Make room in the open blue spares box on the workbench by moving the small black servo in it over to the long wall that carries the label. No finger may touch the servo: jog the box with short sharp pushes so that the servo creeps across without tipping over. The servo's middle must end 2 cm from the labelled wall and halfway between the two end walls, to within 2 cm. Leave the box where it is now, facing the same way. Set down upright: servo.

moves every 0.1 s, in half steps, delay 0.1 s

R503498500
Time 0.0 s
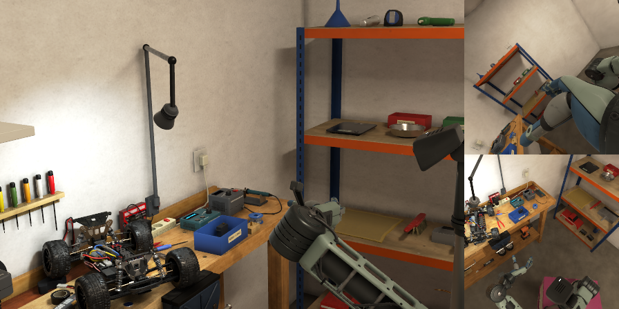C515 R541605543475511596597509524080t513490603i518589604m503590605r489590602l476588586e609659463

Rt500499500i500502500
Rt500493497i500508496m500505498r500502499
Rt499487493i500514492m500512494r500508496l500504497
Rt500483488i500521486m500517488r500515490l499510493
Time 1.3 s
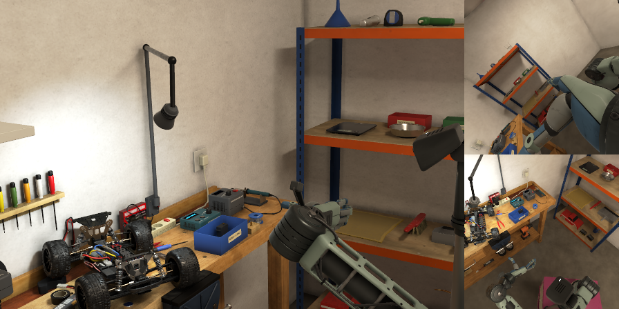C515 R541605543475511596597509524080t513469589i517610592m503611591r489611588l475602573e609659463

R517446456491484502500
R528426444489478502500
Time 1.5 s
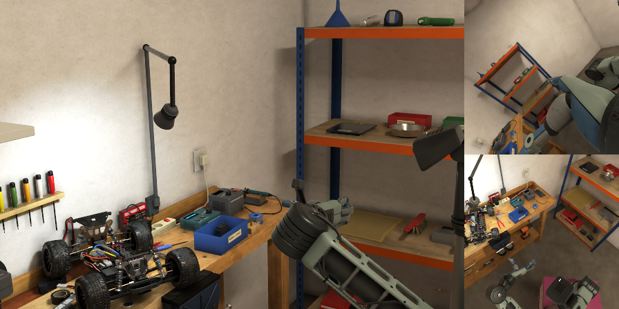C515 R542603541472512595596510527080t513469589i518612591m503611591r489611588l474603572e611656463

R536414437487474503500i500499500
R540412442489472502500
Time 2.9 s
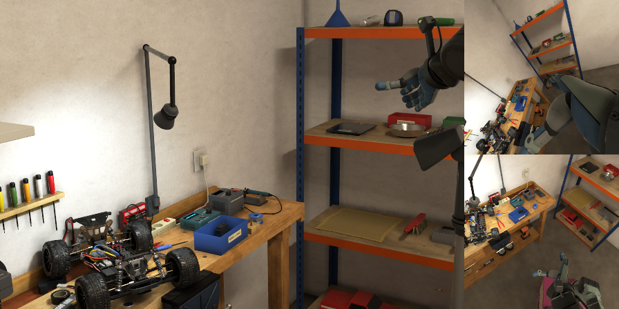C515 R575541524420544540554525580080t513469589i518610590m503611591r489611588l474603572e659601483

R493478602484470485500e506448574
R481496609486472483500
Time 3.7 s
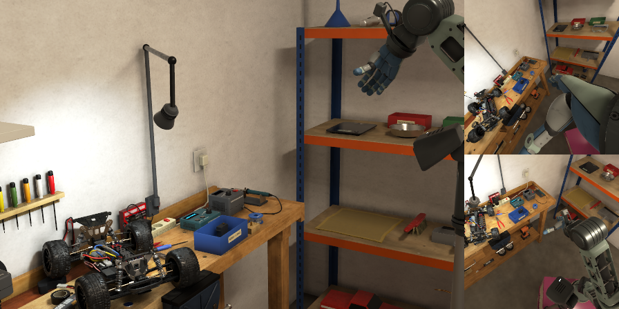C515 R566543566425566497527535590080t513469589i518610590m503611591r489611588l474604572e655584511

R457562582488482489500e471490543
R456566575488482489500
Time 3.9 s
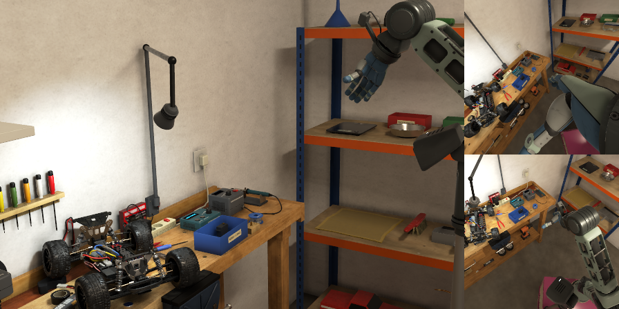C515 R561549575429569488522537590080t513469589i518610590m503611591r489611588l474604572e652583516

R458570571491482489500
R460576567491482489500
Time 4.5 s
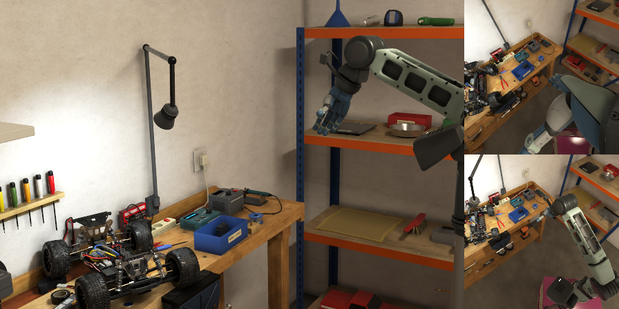C515 R548574598442574465506547588080t513469589i518610590m503611591r489611588l474604572e649578535

R467582550495478497500
R468584552497476497500
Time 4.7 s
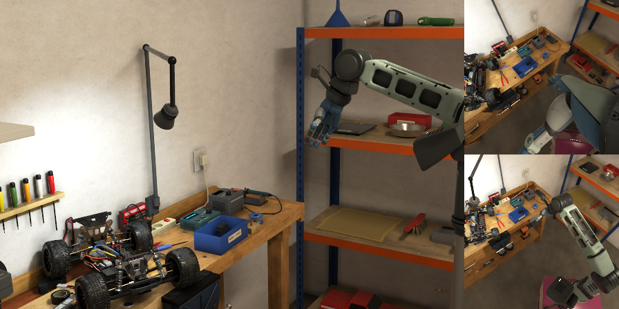C515 R545584604447574458500549587080t513469589i518610590m503611591r489611588l474604572e649577542

R468584552499472498500
R465584554500470503500
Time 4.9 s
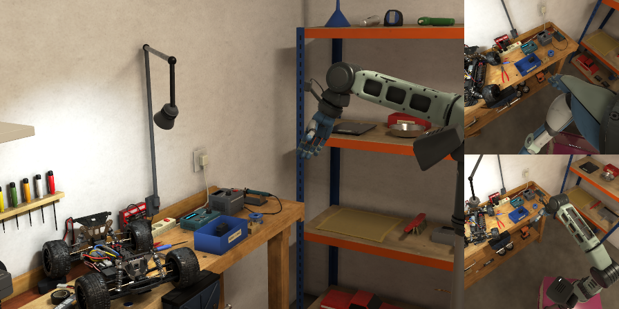C515 R541593610452574453493550586080t513469589i518610590m503611591r489611588l474604572e647577547

R465582560501468504500e432518522
R464574566507466508500e424522526
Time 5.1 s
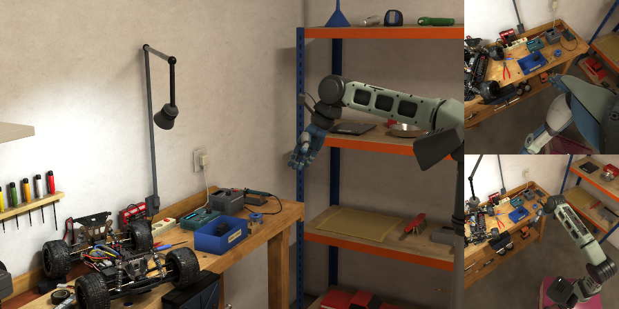C515 R538602615457573447482551584080t513469589i518610590m503611591r489611588l474604572e641578550

R462564570509466511500e432524538
R461554574512466514500e441522551
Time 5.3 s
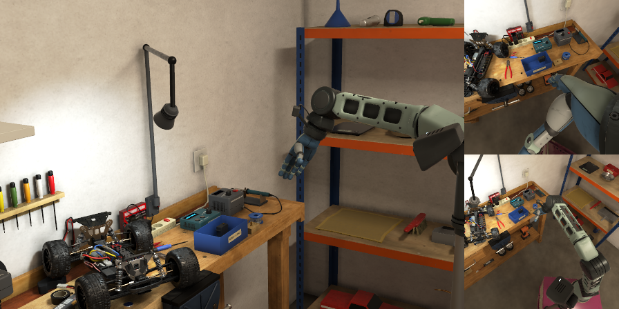C515 R534611623463573443470549582080t513469589i518610590m503611591r489611588l474604572e633581552

R462546575513468515500e444524554
R463538580516470515500e442528555
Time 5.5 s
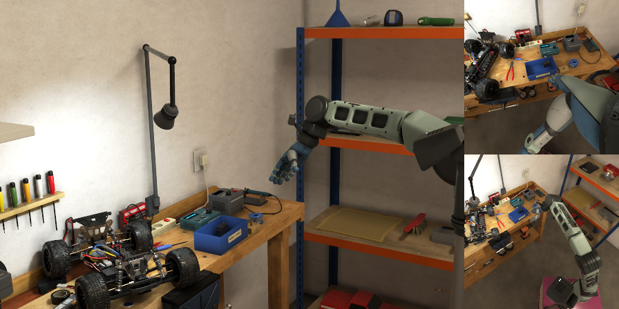C515 R530617631466574442458544579080t513469589i518610590m503611591r489611588l474604572e626583558

R462534581519472516500e443532560
R460528582520472517500e447536561
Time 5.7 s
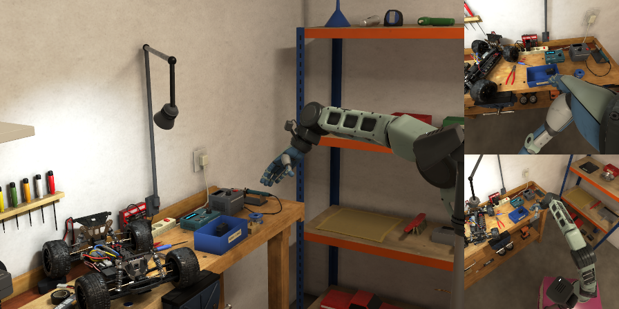C515 R526622640469575442446536576080t513469589i518610590m503611591r489611588l474604572e620587565

R460528585521474519500e450540567
R460528588523474517500e454542572
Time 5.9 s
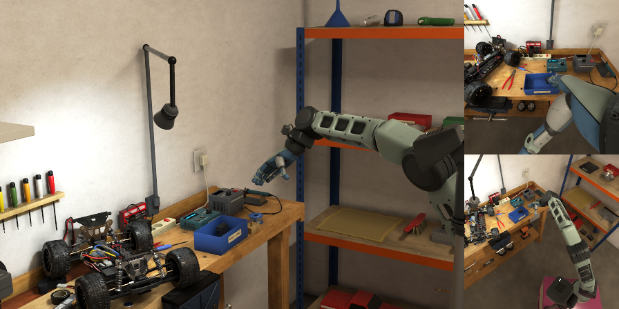C515 R521625649470578445436527572080t513469589i518610590m503611591r489611588l474604572e614590572

R457530588524476516500e455548576
R454538585523478514500e455554576
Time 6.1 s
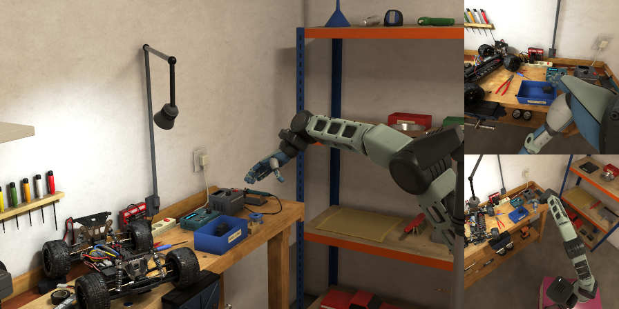C515 R517629659471580448428517567080t513469589i518610590m503611591r489611588l474604572e609595580

R453544577522480513500e458558574
R454548566521482509500
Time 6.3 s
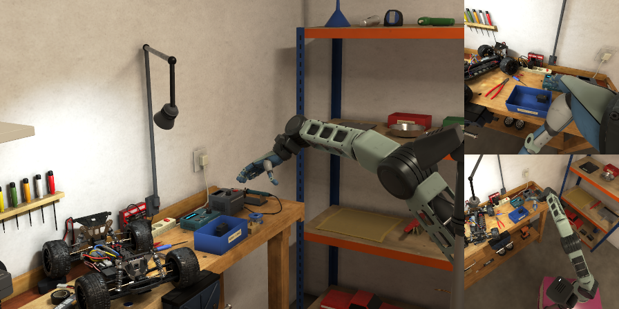C515 R512633669471583453422507562080t513469589i518610590m503611591r489611588l474604572e604601588

R456550554517486507500
R461548537512490505500
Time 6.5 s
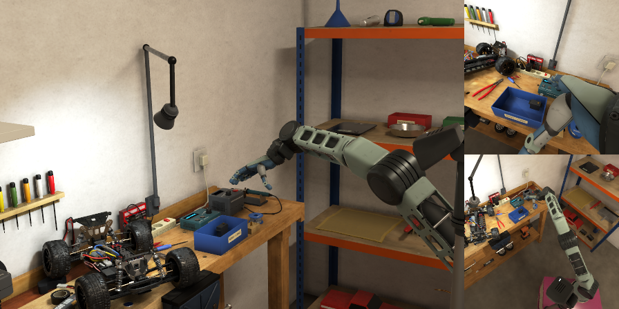C515 R507639677471586458417500556080t513469589i518610590m503611591r489611588l474604572e600608596

R465544527510492502500
R479526513
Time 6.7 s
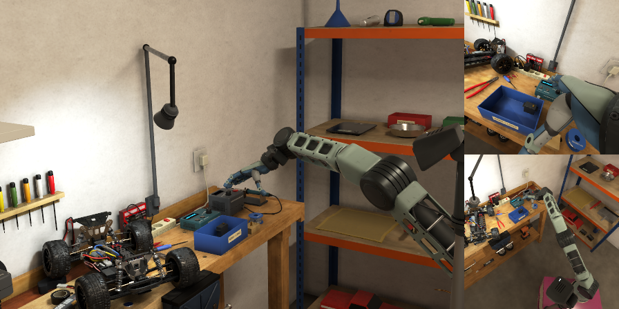C515 R503644682471587461415496553080t513469589i518610590m503611591r489611588l474604572e597613601

hold
hold
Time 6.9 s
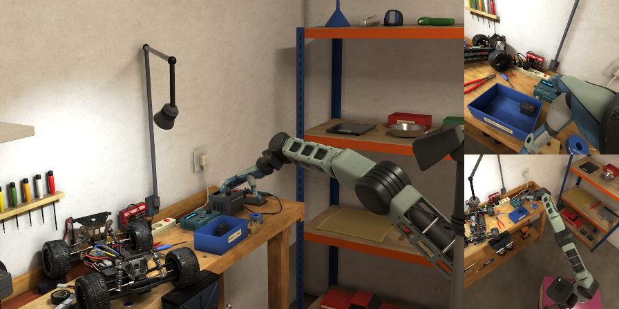C515 R500648684472588462414495551080t513469589i518610590m503611591r489611588l474604572e595616604

hold
hold
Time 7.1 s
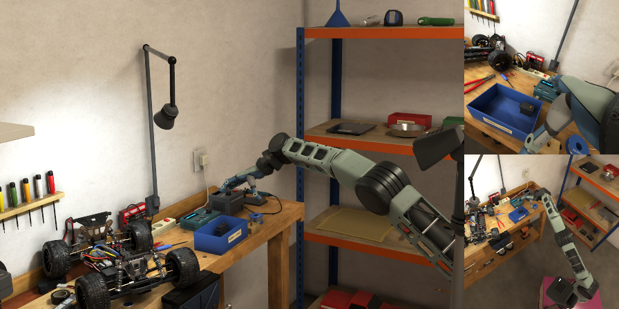C515 R500648684472588462414495551080t513469589i518610590m503611591r489611588l474604572e595616604

hold
R502496496
R502494496
hold
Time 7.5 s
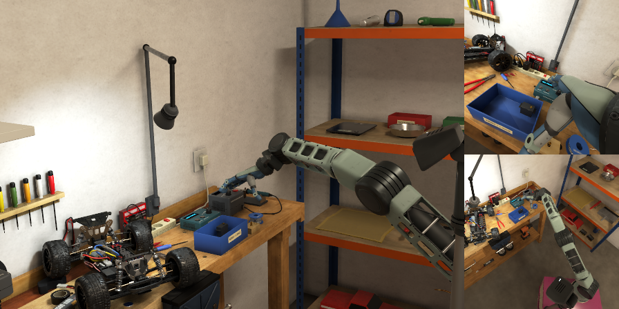C515 R500648683472588462414495551080t513469589i518610590m503611591r489611588l474604572e595616604

hold
hold
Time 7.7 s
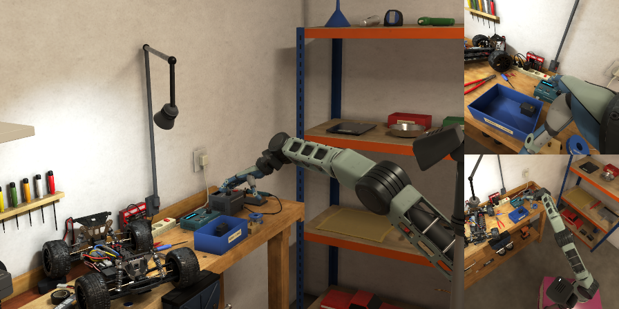C515 R500648683472588462414495551080t513469589i518610590m503611591r489611588l474604572e595616603

R485504486
R468514472
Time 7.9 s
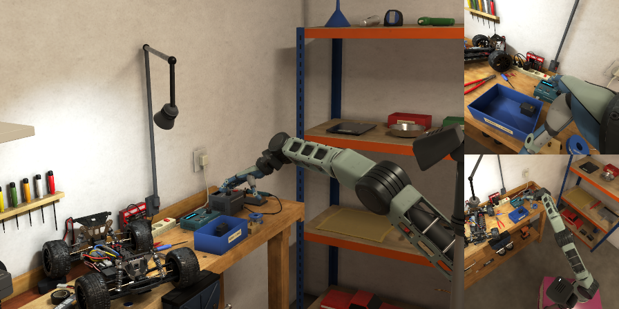C515 R500648683472588462414495551080t513469589i518610590m503611591r489611588l474604572e595616603

R460526466500498500500
R461534467e476516481
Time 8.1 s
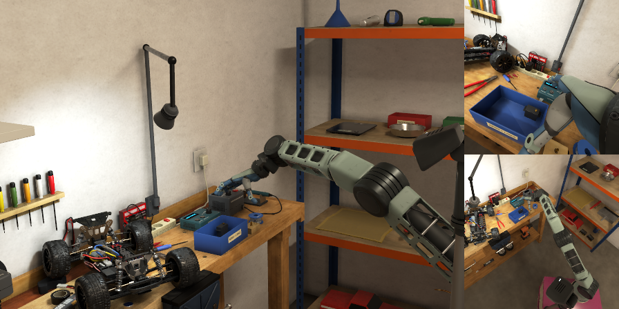C515 R495650680472588462414495551080t513469589i518610590m503611591r489611588l474604572e594617602

R468544472
R476552478
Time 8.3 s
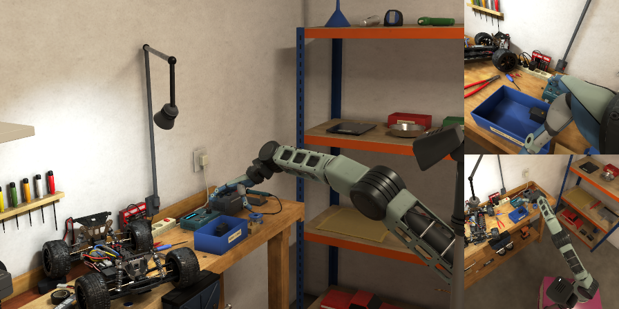C515 R491655676472588462414495551080t513469589i518610590m503611591r489611588l474604572e591618601

R488550486
R492542491
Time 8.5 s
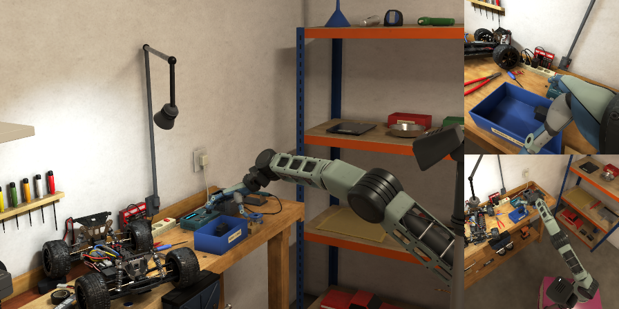C515 R488661675472588462414495551080t513469589i518610590m503611591r489611588l474604572e589620599

R497528497
R502520499
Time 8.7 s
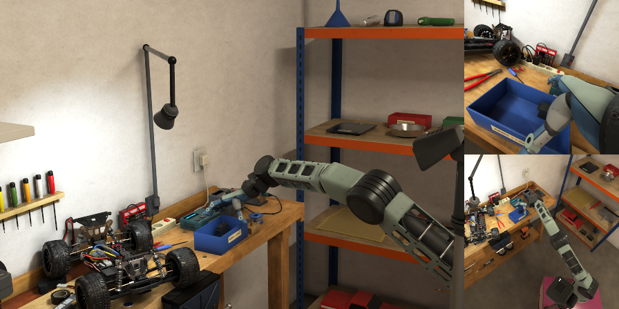C515 R488665674472588462414495551080t513469589i518610590m503611591r489611588l474604572e588620599

R503508497
R502500499
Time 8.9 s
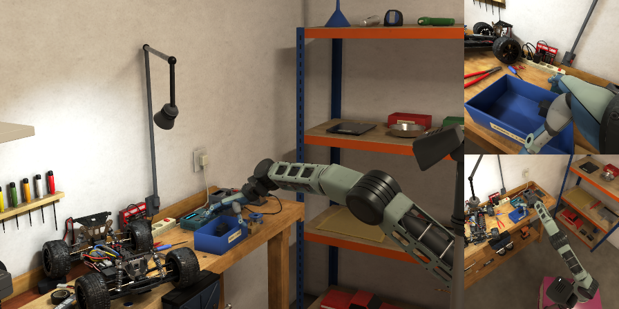C515 R488667674472588462414495551080t513469589i518610590m503611591r489611588l474604572e588621598

R502496499
Rt499503503i500494504m500496503r500495504l502496505
Rt500509508i500487510m500488509r500488509l502489511
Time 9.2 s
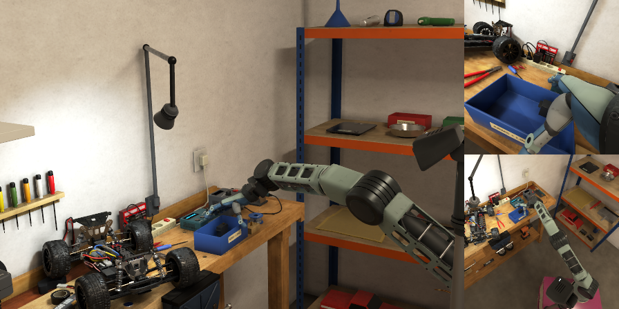C515 R488668674472588462414495551080t513469589i518610590m503611591r489611588l474604572e588621598

Rt500511509i500487509m500488509r500488509l502489510
Rt500510507i500488508m500488508r500488508l501489509
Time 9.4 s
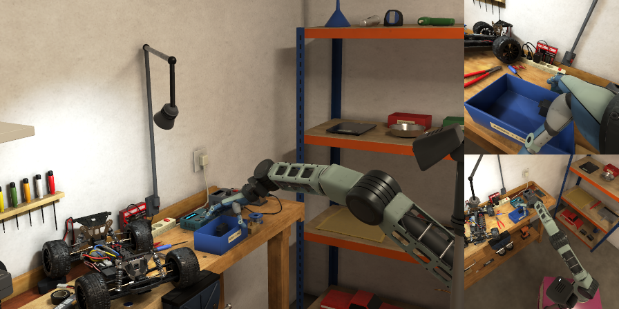C515 R488668674472588462414495551080t513472592i518605594m503607594r489606592l476599577e588621598

Rt500505503i500487507m500488507r500488507l500502498
Rt499495496i500489505m500488505r500488505
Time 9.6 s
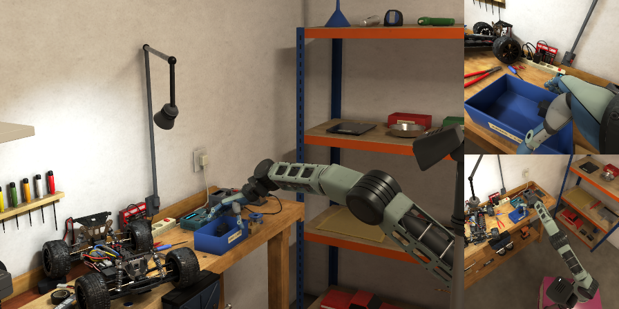C515 R488667674472588462414495551080t513477597i518597600m503599600r489599597l477593582e588621598

Rt499493494i500494503m500492503r500492503l499502498
Rt499504501i499499499m500502498r500501500
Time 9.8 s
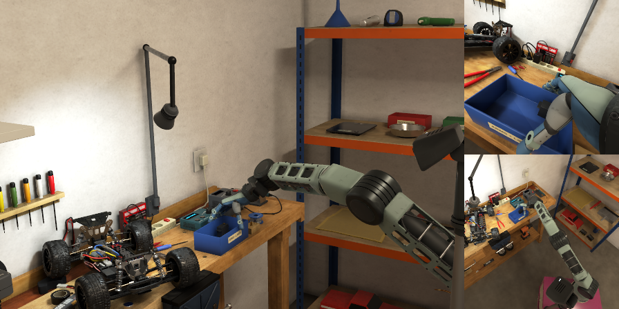C515 R488667674472588462414495551080t514478597i518591603m503591604r489591601l477595580e588621598

Rt500507504i499499500r500501500
Rt500511506i500496501m500501500r500498500l500499501
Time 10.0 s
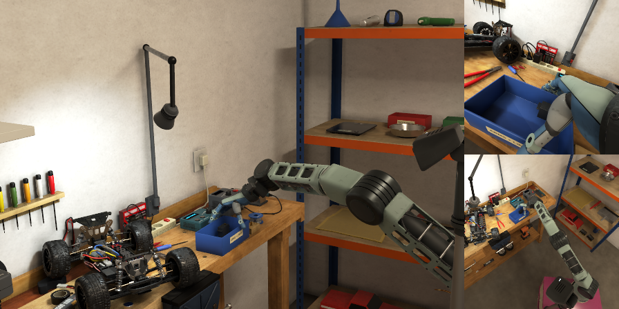C515 R488667674472588462414495551080t513474594i518589604m503589604r489589602l476595580e588621598

Ri500494503r500499500l500499501
Rt499505502i500492503r500496501
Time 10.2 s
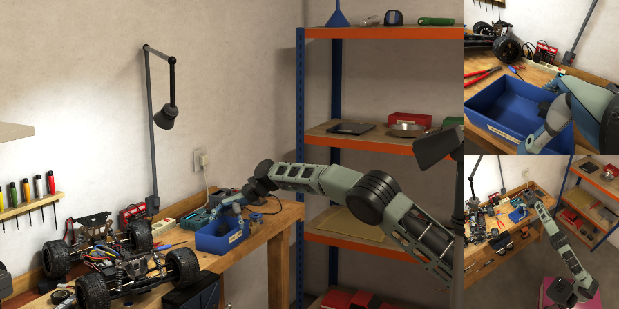C515 R488667674472588462414495551080t513480598i518590603m503592603r489590602l476595580e588621598

Rt499506502i500489503m500497501r500495501l500499501
R502498490t499507503i500487504m500496502
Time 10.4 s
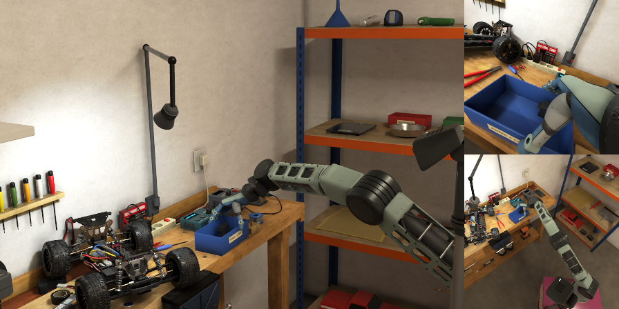C515 R488667674472588462414495551080t513482599i518591604m503590604r489590601l476594581e588621598

R509498450t499509504i499486504m500495502r500495501e506470455
R514498422502498499500i499485504r500494501e512452431
